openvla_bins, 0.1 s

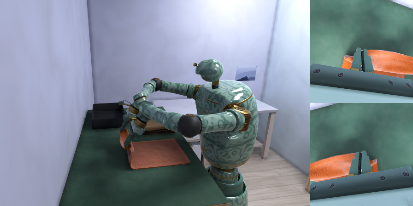R -196 153 1319, -53 83 16, -21 -31 93, 4. L -147 211 1139, -53 83 17, -21 -32 92, 4. Base. Camera 677, 1 -95 -30

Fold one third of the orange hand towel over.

137 127 130 127 127 129 9 137 127 129 127 127 131 9 128 128 128
